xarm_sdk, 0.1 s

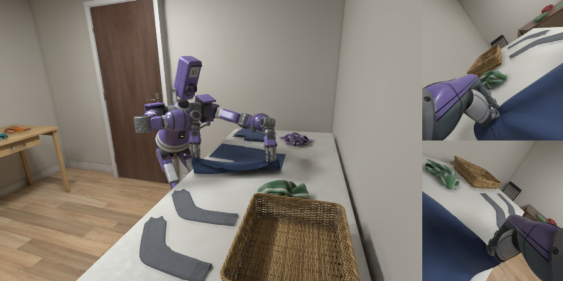R 510 -106 891, 4 -3 -100, 86 -51 5, 0, tips 14 44 123, 21 48 125, 5 50 127, -12 47 122. L 748 198 867, 17 -11 -98, -82 53 -21, 0, tips 16 -36 124, 22 -49 125, 3 -47 125, -12 -47 122. Base. Camera 1723 -689 1393, -84 46 -30, 50 87 -5
right.set_servo_cartesian([510.3, -106.4, 891.3, 177.1, 0.1, 59.5])
right.set_gripper_position(0)
right.move_thumb(14.5, 44.3, 122.6)
right.move_index(21.5, 48.5, 125.1)
right.move_middle(4.9, 49.8, 126.6)
right.move_ring(-12.3, 46.7, 121.9)
left.set_servo_cartesian([748.4, 198.4, 867.2, -168.0, -0.1, -122.7])
left.set_gripper_position(0)
left.move_thumb(15.5, -35.8, 123.7)
left.move_index(21.6, -48.8, 125.2)
left.move_middle(2.6, -46.7, 125.0)
left.move_ring(-12.4, -47.1, 121.9)
base.move(0.0, 0.0, 0.0)

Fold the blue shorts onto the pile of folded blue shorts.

right.set_servo_cartesian([498.5, -92.6, 907.9, 176.6, 0.2, 59.5])
right.move_thumb(20.4, 77.3, 103.0)
right.move_index(18.1, 24.7, 112.1)
right.move_middle(4.9, 35.4, 118.1)
right.move_ring(-12.4, 47.7, 121.9)
left.set_servo_cartesian([748.3, 199.4, 867.3, -166.7, -0.3, -123.3])
left.move_thumb(20.4, -74.4, 103.2)
left.move_index(17.6, -24.4, 112.3)
left.move_middle(5.0, -35.9, 118.2)
left.move_ring(-12.4, -48.2, 122.0)
base.move(-0.1, 0.1, 0.0)
